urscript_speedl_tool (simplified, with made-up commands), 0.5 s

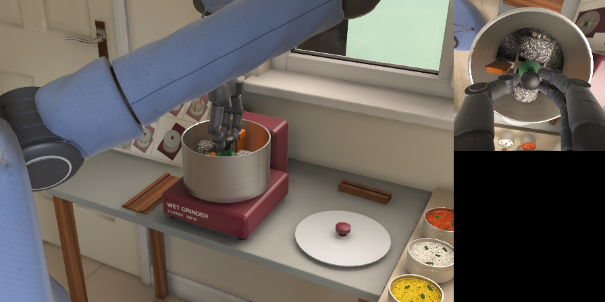R -17 657 1349, 0 100 0, 35 0 94, 33, tips 0 -29 176, 15 25 178, -15 27 178. Base. Camera 867, -1 46 89, 100 2 0

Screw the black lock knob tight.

speedl(in_tool([-0.003, 0.002, -0.001, 0.02, 0.00, -1.78]), a=5)
rq_move(193)
set_thumb([0.000, 0.000, 0.000])
set_index([0.000, 0.003, 0.000])
set_middle([0.000, 0.003, 0.000])
set_base([0.000, 0.000, 0.000])
